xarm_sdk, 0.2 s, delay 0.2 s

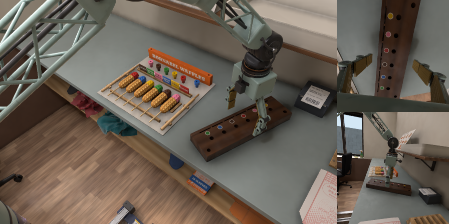R 905 -335 854, -1 1 -100, -37 -93 0, 146. Camera 252 -576 1622, 48 47 -74, 65 -76 -7
arm.set_servo_cartesian([905.0, -335.5, 854.0, -179.8, 0.5, -21.4])
arm.set_gripper_position(705)

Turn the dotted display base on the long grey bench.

arm.set_servo_cartesian([906.1, -335.3, 846.6, -179.9, -0.1, -21.9])
arm.set_gripper_position(676)
